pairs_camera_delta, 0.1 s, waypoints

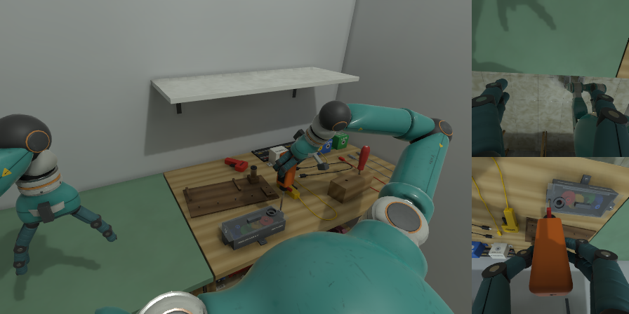R 156 34 777, -34 56 76, -78 28 -56, 35, tips 0 -26 145, 12 26 146, -12 26 146. L -325 178 491, -2 88 48, 89 -21 41, 126, tips 0 75 145, 12 -74 147, -12 -74 147. Base. Camera 617, 2 -88 -48

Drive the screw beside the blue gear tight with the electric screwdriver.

R: position x=+0 y=-4 z=-2 rotation rx=+0.0 ry=-0.2 rz=-0.1 grip=-15 thumb thumb_x=+0 thumb_y=+34 thumb_z=-16 index index_x=+0 index_y=-29 index_z=-12 middle middle_x=+0 middle_y=-30 middle_z=-12 | L: position x=+0 y=+0 z=+0 | base forward=+0 left=+0 turn_left=+0.0
